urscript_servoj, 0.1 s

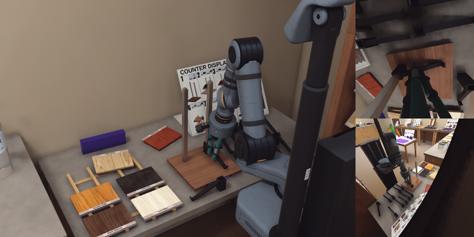R joints -28 43 18 144 38 6 5, 491 16 49, 24 0 -97, -84 -50 -21, 22. Torso joints 667. Base. Camera -569 798 1037, 73 -43 -53, -51 -86 0
servoj([-0.4949, 0.7500, 0.3167, 2.5138, 0.6626, 0.1062, 0.0810])
rq_move(211)
set_torso([0.667])
set_base([0.000, 0.000, 0.0000])

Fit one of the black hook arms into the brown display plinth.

servoj([-0.4994, 0.7567, 0.3153, 2.5164, 0.6711, 0.1055, 0.0706])
rq_move(167)
set_base([0.000, 0.000, -0.0003])
